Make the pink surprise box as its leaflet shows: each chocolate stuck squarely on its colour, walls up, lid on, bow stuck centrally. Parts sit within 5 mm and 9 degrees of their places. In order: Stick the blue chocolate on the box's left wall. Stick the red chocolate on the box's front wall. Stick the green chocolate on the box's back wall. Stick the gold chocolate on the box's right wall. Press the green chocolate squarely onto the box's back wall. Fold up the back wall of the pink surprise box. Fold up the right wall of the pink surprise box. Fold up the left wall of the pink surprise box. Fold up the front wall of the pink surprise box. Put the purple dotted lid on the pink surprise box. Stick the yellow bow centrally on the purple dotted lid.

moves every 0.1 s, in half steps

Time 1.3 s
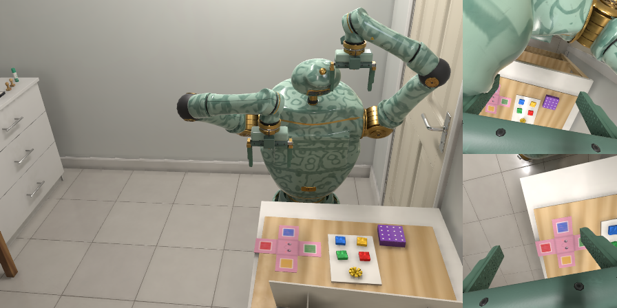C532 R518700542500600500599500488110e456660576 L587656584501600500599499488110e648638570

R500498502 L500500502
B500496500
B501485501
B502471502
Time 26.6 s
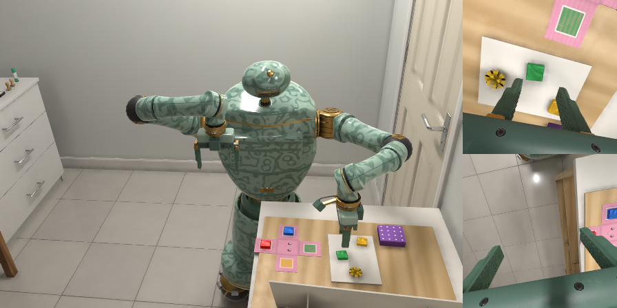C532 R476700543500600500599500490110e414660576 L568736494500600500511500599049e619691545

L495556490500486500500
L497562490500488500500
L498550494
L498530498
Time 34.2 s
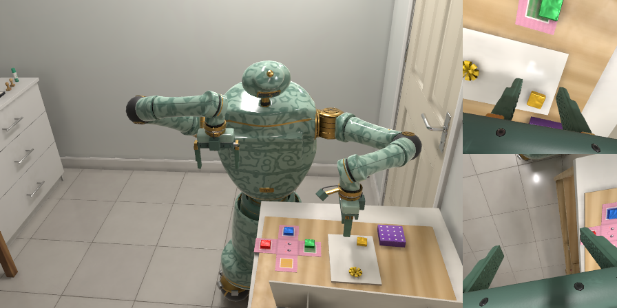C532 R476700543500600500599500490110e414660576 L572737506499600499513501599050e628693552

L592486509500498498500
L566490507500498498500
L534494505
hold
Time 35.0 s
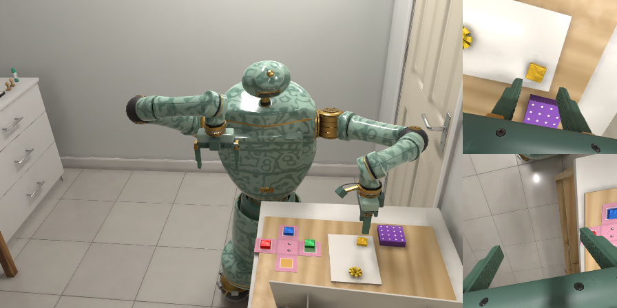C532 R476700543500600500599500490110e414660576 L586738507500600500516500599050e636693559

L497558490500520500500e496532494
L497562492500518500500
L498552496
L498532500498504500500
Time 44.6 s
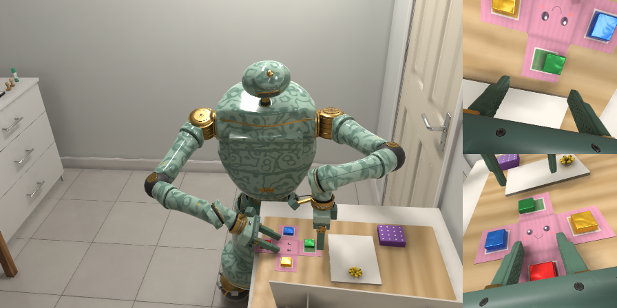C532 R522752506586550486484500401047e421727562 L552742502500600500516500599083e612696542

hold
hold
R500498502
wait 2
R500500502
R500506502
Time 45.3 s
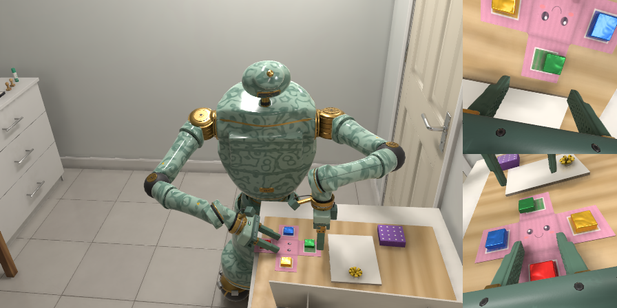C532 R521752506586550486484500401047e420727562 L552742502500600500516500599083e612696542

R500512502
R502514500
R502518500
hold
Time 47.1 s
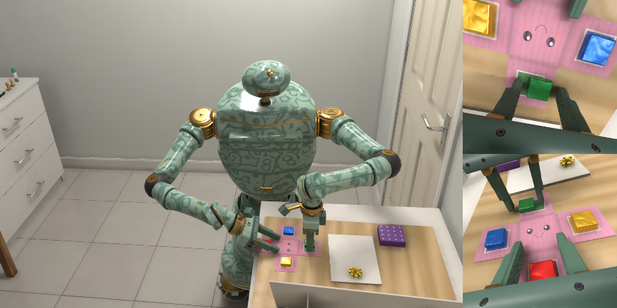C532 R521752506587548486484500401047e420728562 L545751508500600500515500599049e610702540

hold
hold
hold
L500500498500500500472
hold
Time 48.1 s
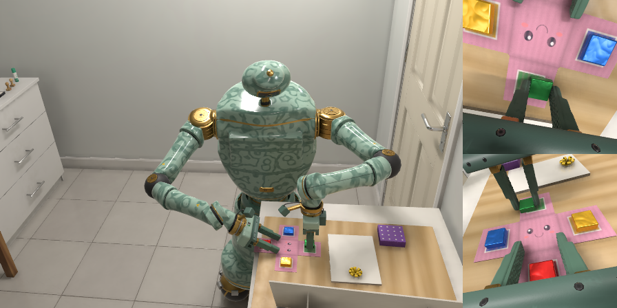C532 R521752506587548486484500401047e420728562 L545751507500600500515500599029e610702540

L499496490500502500500
L497494484
L498494480500502500500
L497496484500502500500
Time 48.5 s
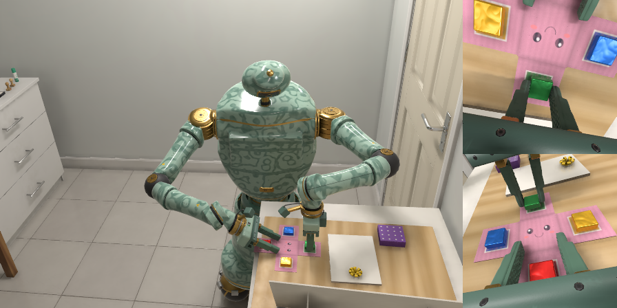C532 R521752506586548486484500401047e420728562 L545750504500600500516500599029e608701540

hold
L500500496
hold
hold
L500506498
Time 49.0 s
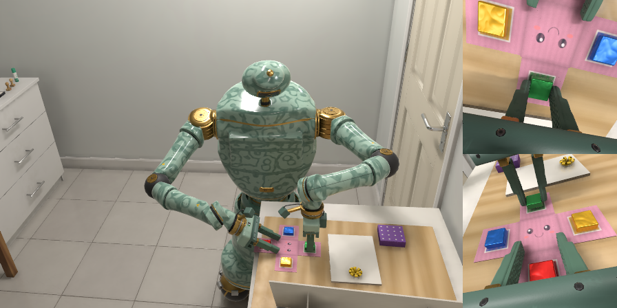C532 R521752506586548486484500401047e420728562 L545750503500600500517500599029e608701540

L500512498
L500512498
L500506498502500500510
hold
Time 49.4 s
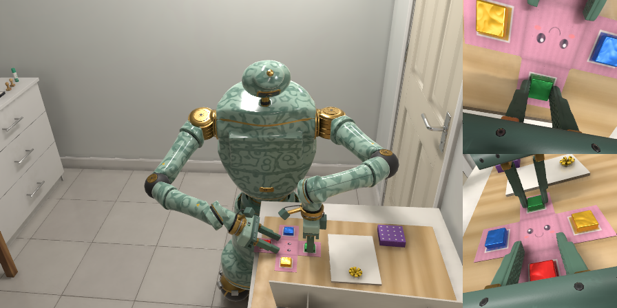C532 R521752506586548486484500401047e420728562 L545751503500600500517500599039e607702540

hold
L500502500
L500498500
L500488500
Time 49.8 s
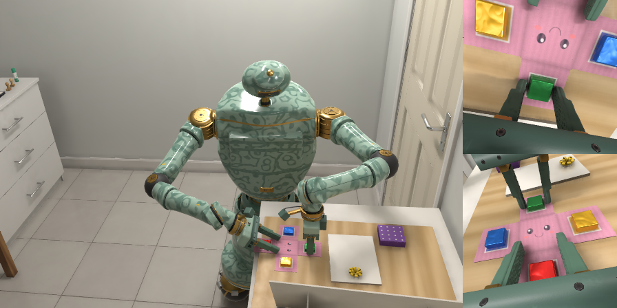C532 R521752506586548486484500401047e420728562 L545752503500600500517500599039e607702540

L500478500
L500480498
L500488498
hold
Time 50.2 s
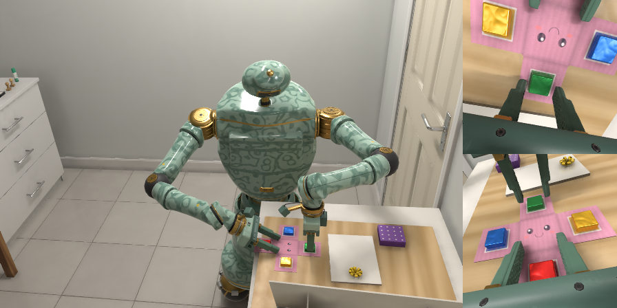C532 R521752506586548486484500401047e420728562 L545748503500600500517500599039e607699540

hold
L500502500500500500475
hold
hold
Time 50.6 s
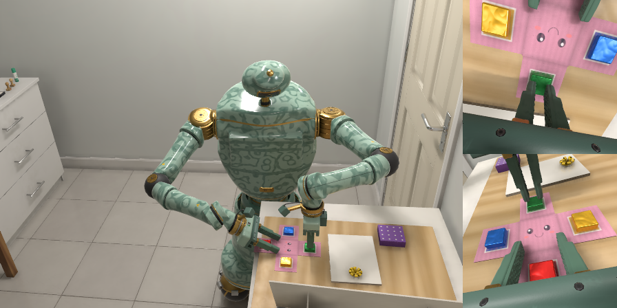C532 R521752506586548486484500401047e420728562 L545748503500600500517500599014e607700540

L500500498
L500502498
L500508498
L500516500
L500518500
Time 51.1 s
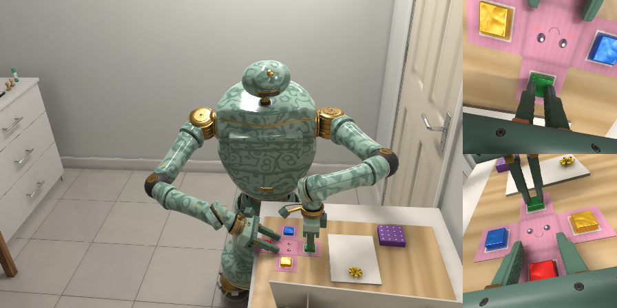C532 R521752506586548486484500401047e420728562 L545750503500600500517500599014e607700540

L500516500
hold
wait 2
R500520500 L500504498
L500494498500500498540
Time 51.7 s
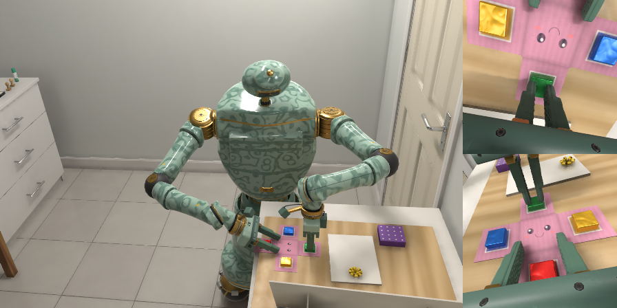C532 R522752506587548486484499401047e420728562 L545750503500600500517500599014e607701540

L502484498500500498540
L506474498500502500540
R500518500 L520470496500500500535e514488505
L533470493500500500500
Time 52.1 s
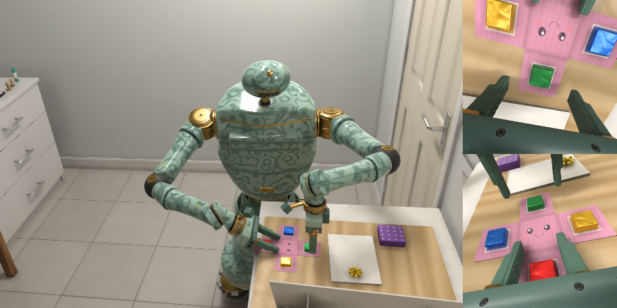C532 R521752506587548486484500401047e420729562 L546745503500600500517500599084e608698540

L533476493
L524484496
R500518502 L512492497
hold
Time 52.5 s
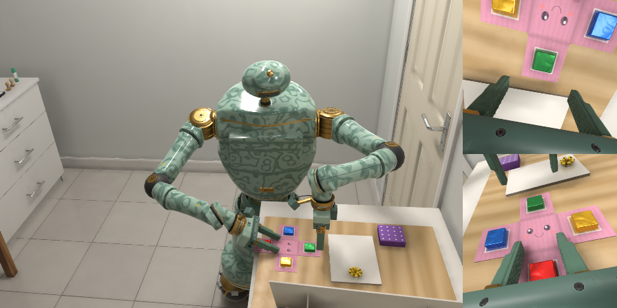C532 R521752506586548486484500401047e420728562 L552741502500600500517500598084e612696542

hold
hold
hold
L500516500500500500492
L500532500
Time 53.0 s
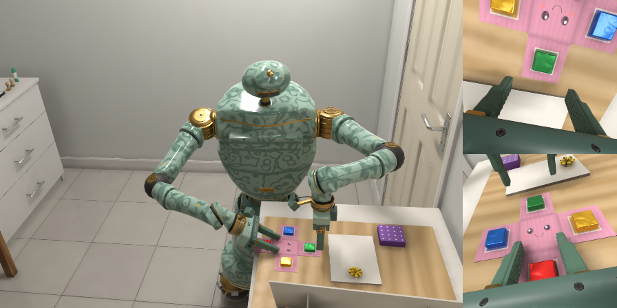C532 R521752506586548486484500401047e420728562 L552744502500600500518500598076e612696542

L502546500
L502550500
L500538498
L500524498
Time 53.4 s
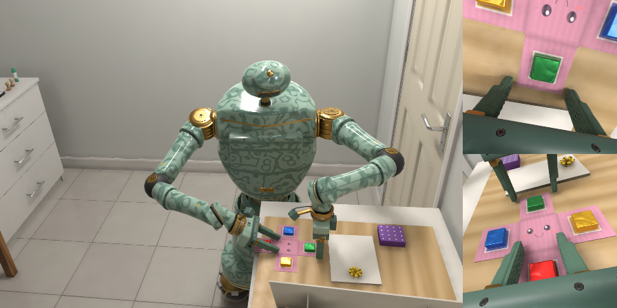C532 R521752506586548486484500401047e420728562 L552752502500600500517500598076e613701542

L500516500
L500514500
hold
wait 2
R500520500 L500506500
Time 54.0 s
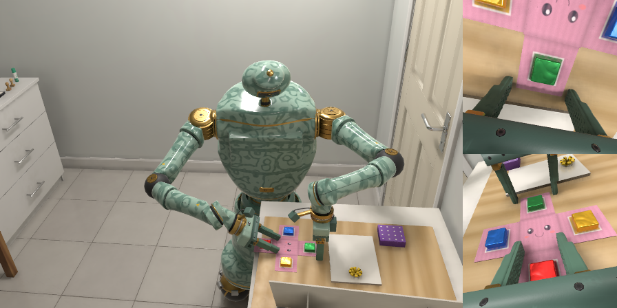C532 R521752506586548486484500401047e420728562 L552753502500600500517500598076e613702542

L500504500500500500492
hold
hold
L500502498500500500493
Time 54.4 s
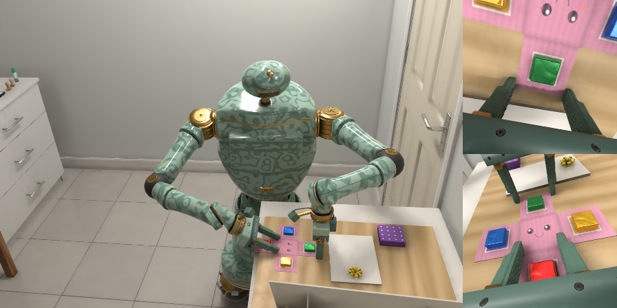C532 R521752506587548486484500401047e420729562 L552753502500600500517500598068e613702542

hold
hold
hold
L500500498502500502496
L500492498501500508500
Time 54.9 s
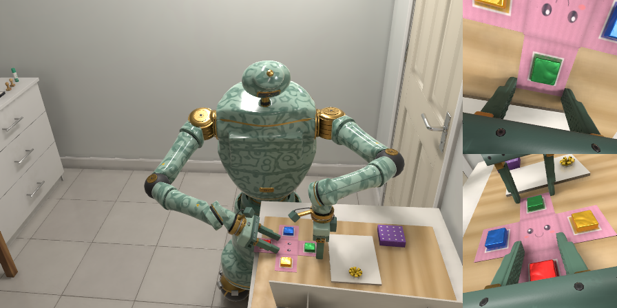C532 R521752506587548486484500401047e420729562 L552753502499600501517499598065e613703542

L498484500501500510500
L496476500501500508500
R500518500 L492472501
L486468501500500500500
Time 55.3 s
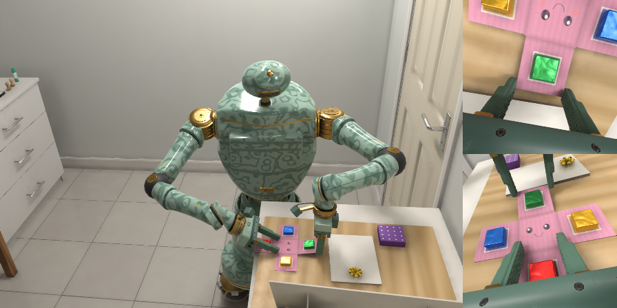C532 R521752506586548486484499401047e420728562 L551748502494600501517500599065e614701542

L480466502498500496500
L474462504498500494500
R500518502 L467466505498500494500
L461470505498500494500
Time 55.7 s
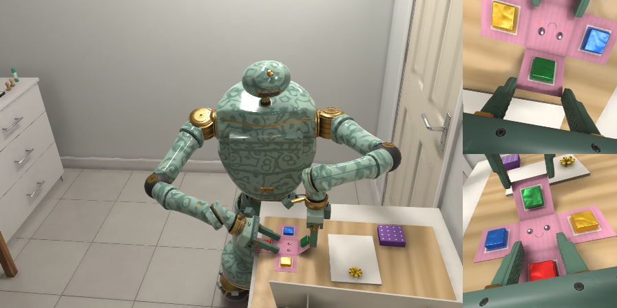C532 R522752506586548486484500401047e420728562 L546740503499600501517499599065e609696540

L455476506500502502500
L447484508501502512500
L445494508504500520500
L443506510506500529500e492544495
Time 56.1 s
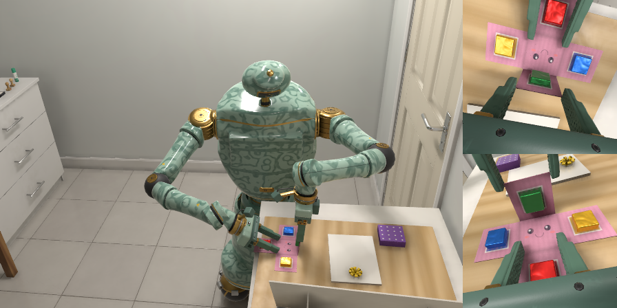C532 R521752506586548486484500401047e420728562 L535737505490600502517499599065e603695538

L445516510507500533500e500560498
L449526508507500535500
L453534508507500535500
R500520500 L461538507507500533500
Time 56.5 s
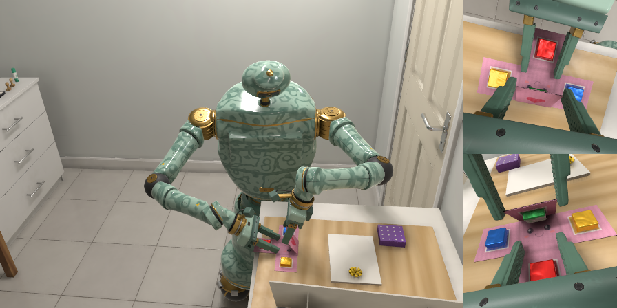C532 R521752506586548486484499401047e420728562 L525740507466594506517500599065e604707538

L472534504506500529500
L484526503504500520500
L502508498502500506500
L525484494499500486500
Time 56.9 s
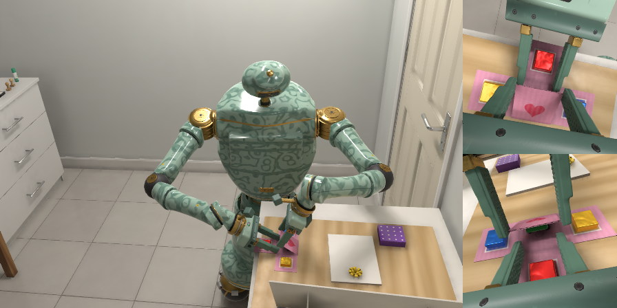C532 R521752506587548486484500401047e420729562 L522743507457590508517500598065e605715540

L547472490494500469500
L561474487493500461500
L569484485493500459505
L571496486493500459500
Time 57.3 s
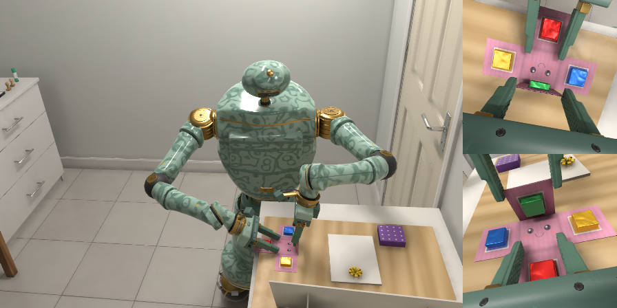C532 R521752506587548486484500401047e420729562 L535738505481598504518500598065e606702539

L565508485493500463500
L557518486494498469500
L541516491498500480500
L520510496499500490500
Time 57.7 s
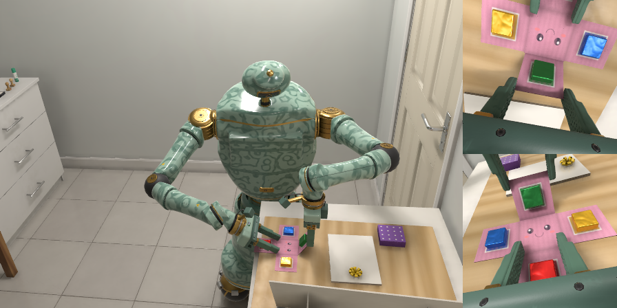C532 R521752506587548486484500401047e420729562 L545741503499600500518500598065e607696540

hold
L500500498
hold
R500518500 L500500498500500500519
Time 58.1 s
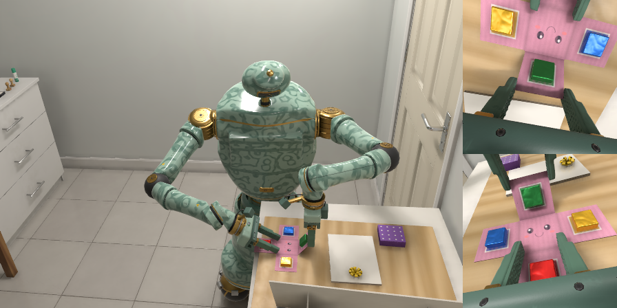C532 R521752506587548486484500401047e420729562 L545741503500600500518500598065e607695540

hold
hold
hold
R502512500 L496488498500494500500
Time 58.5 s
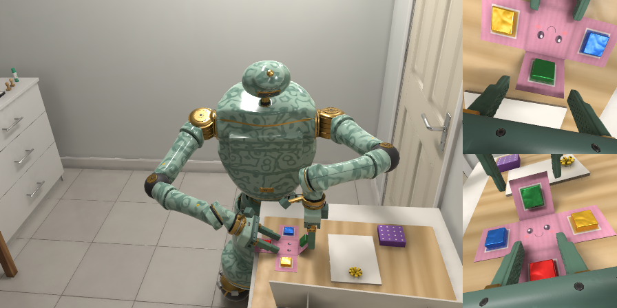C532 R521752506586548486484500401047e420728562 L545741503500600500518500598084e607695540

R502502502 L493468493500488500500
R492494503501500508500 L483460485500466500500
R473490506503500512500 L468466471500438500500
R455490510505500518500 L459482463500416500500e439504485
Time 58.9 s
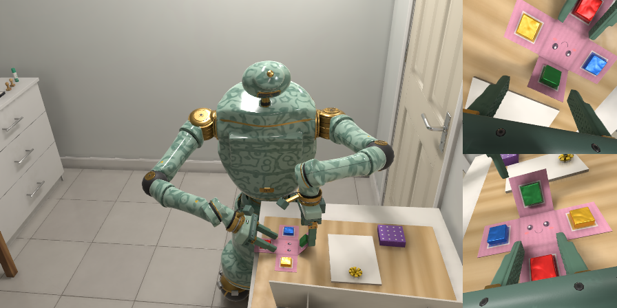C532 R518751507583554487484500401047e419725562 L540734498500600501485499599084e602692538

R437498513504500526500 L453494458500408500500e431512484
R445504512504500524500 L455504458498408500500e433516487
R469512508 L455512458498408500500
R494514502 L455520458498408500500
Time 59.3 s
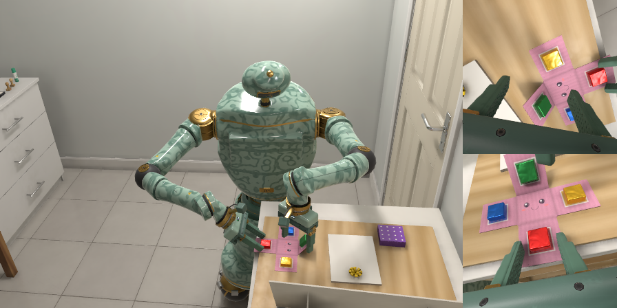C532 R509752508576564488484500401047e413719564 L531735489500600501427499568084e588694535

R502514500 L453528458498408500500
R502514502 L459532463498418500500
R500518502 L468532469498436500500
L480524478496460500500
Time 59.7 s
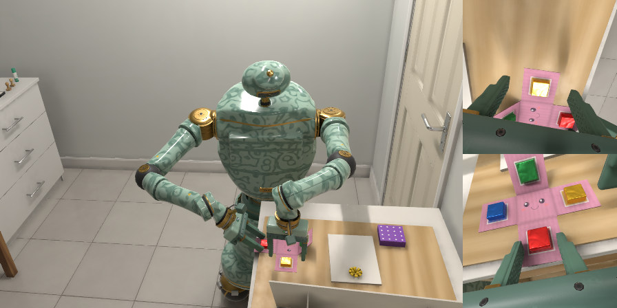C532 R509752508576563487484500401047e413720564 L524740483500600501403499525084e573698535

R500518500 L491512489498482500500
hold
L500502500
hold
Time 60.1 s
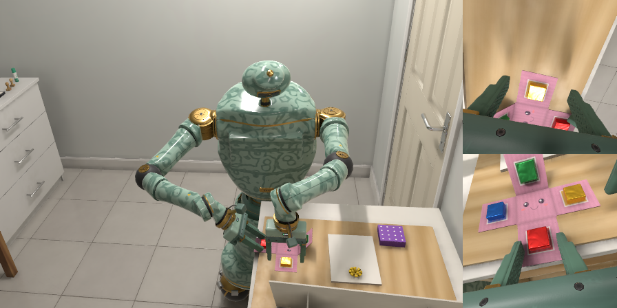C532 R509752508577563487484500401047e413720564 L523742482500600501401500517084e571698535

hold
L500516498498500500492
L500532498
L500544498
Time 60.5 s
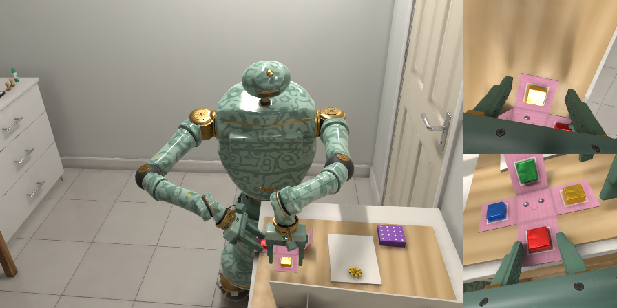C532 R509752508577563487484500401047e413720564 L523745482500600500401500517076e571701535

L500546498500502500500
L500538500
L500524500
L500514500
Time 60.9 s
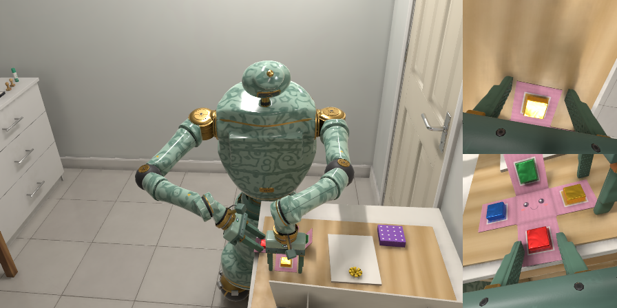C532 R509752508577563487484500401047e413720564 L523753482500600500402500518076e572705535

L500512498
hold
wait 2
L502506498500500498500
L502504498500500496493
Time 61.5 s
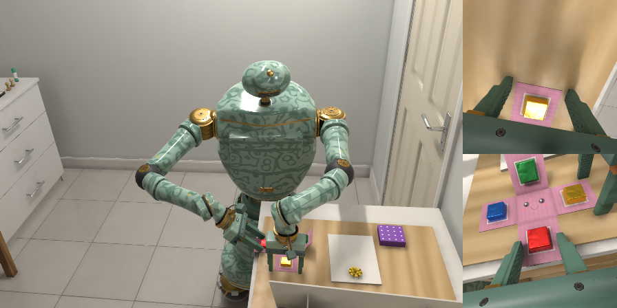C532 R509752508577563487484500401047e413720564 L523753482499600500402499518076e572706535

hold
L502504498
hold
L502504498498500500492
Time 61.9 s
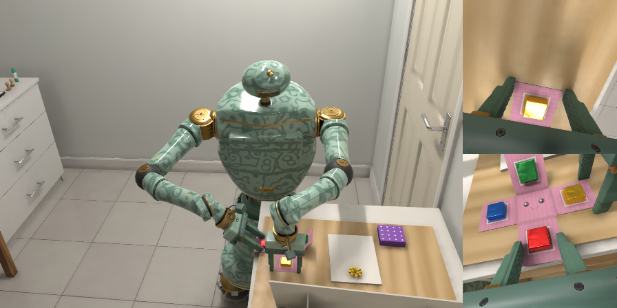C532 R509752508577563487484500401047e413720564 L523753482500600500402500518069e571705535

hold
L502504498500500498500
hold
L502504498502500498496
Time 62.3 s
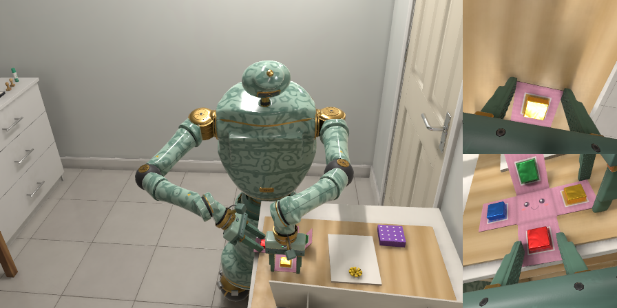C532 R509752508577563487484500401047e413720564 L523753482500600500402500518065e572705535

L502498498506500496500
L502488500510500497500
L502480502508500497500
L502474504
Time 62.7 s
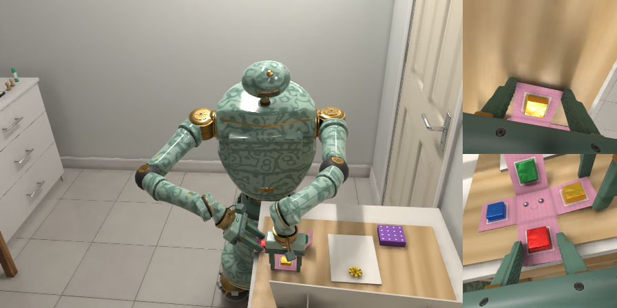C532 R509752508577563487484500401047e413720564 L523752482501600505402500518065e567703535

L501470510
L503468514498500500500
L504466520496500502500
L504466526494500504500
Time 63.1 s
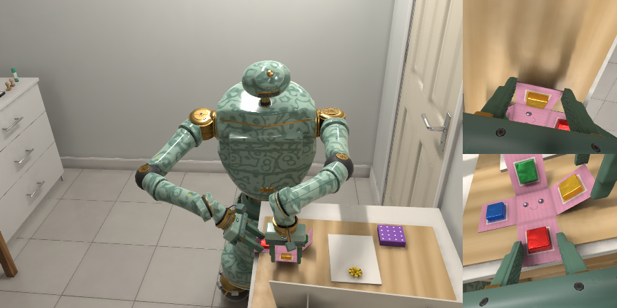C532 R509752508577563487484500401047e413720564 L524744485502600503402501517065e572700535

L505468537496500502500
L507472543498500502500
L508482549
L510492553
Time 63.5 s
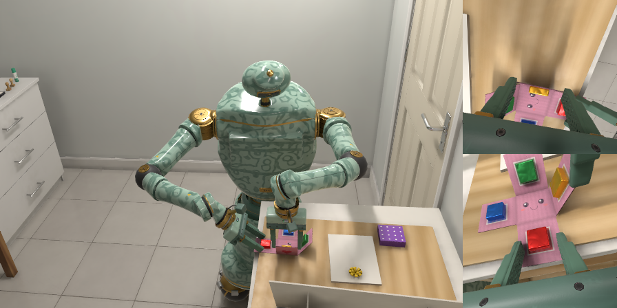C532 R509752508577563487484500401047e413720564 L525738493501600498401501517065e583698535

L510502555
L510512555
L508524553e538510505
L508532549
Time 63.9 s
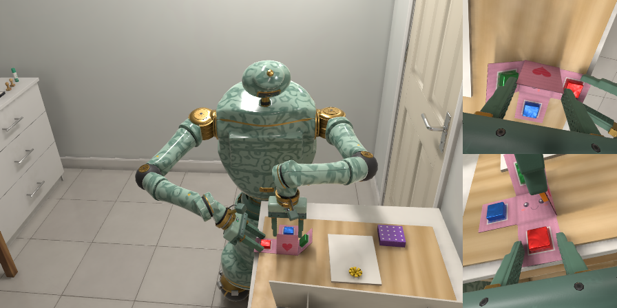C532 R509752508577563487484500401047e413720564 L527737503501600499401501517065e591700535

L507538541
L506538531
L503530518
L500516504
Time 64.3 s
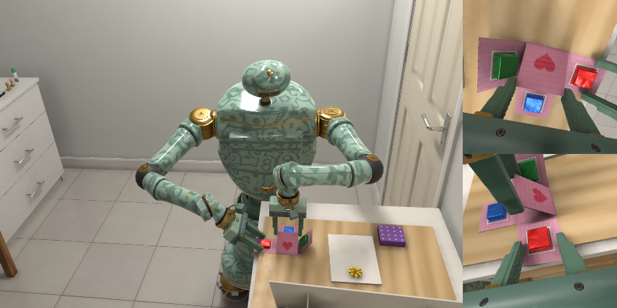C532 R509752508577563487484500401047e413720564 L528744512500600500401501517065e595704536

L495492482
L491474459
L488470443
L487478433
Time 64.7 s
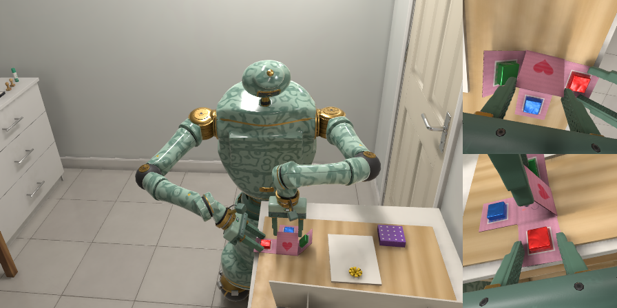C532 R509752508577563487484500401047e413720564 L527740506501600501402501518065e591699535

L486492429
L486506429
L487518437
L490522447
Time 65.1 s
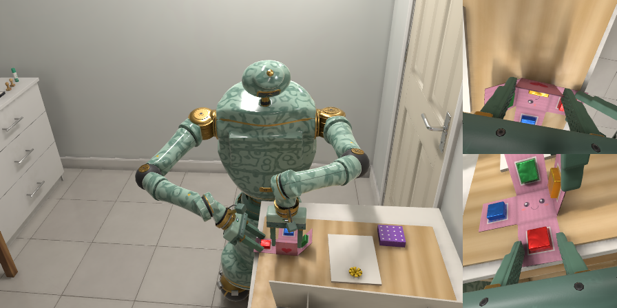C532 R509752508577563487484500401047e413720564 L525739492501600501402500518065e582696535

L495518467
hold
hold
hold
